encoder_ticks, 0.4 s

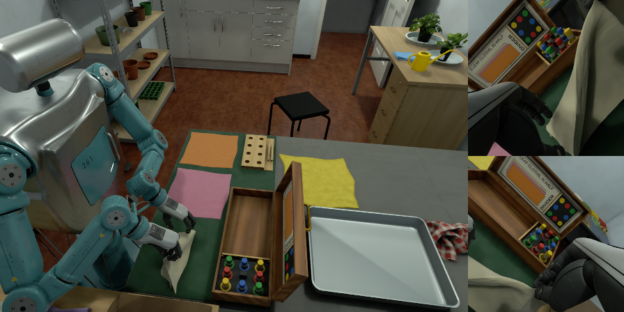R joints 21 33 -24 135 17 -98 39, 424 -211 155, 0 0 -100, 100 0 0, 0, tips 13 39 123, 21 46 124, 5 50 122. L joints 38 2 -72 101 -6 -97 71, 400 -56 61, 0 1 -100, -100 0 0, 44, tips 13 -17 124, 22 -76 126, 3 -76 125. Torso joints 307. Base. Camera 668 -634 927, -10 75 -66, 99 13 0
2281,2427,1774,3585,2246,932,2496,0,13,39,123,21,46,124,5,50,122,2481,2070,1231,3195,1984,942,2855,44,13,-17,124,22,-76,126,3,-76,125,307,0,0,2048

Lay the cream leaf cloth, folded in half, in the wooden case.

2281,2427,1774,3585,2246,932,2496,0,20,73,105,17,22,110,5,43,119,2472,2069,1224,3176,1976,964,2864,43,16,-18,124,21,-75,125,4,-76,125,307,0,0,2048
